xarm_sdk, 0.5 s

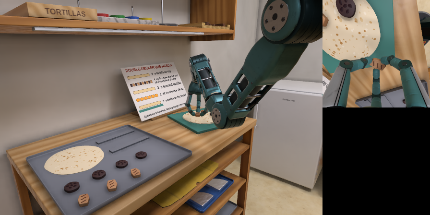R 456 -300 76, -1 1 -100, -43 90 1, 26, tips 0 -21 152, 18 11 152, -19 11 152. Base. Camera 13 546 384, 59 -76 -28, -79 -61 -3
arm.set_servo_cartesian([456.5, -299.7, 76.1, 179.4, -0.1, -154.8])
arm.set_gripper_position(148)
arm.move_thumb(0.0, -20.8, 151.9)
arm.move_index(18.2, 10.5, 151.5)
arm.move_middle(-18.7, 10.8, 151.6)
base.move(0.0, 0.0, 0.0)

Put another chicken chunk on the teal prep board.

arm.set_servo_cartesian([472.0, -425.7, 75.5, 180.1, 0.1, -155.8])
arm.set_gripper_position(64)
arm.move_thumb(0.0, -13.1, 148.7)
arm.move_index(8.2, 6.5, 147.5)
arm.move_middle(-8.7, 6.8, 147.6)
base.move(0.1, 0.0, 0.0)
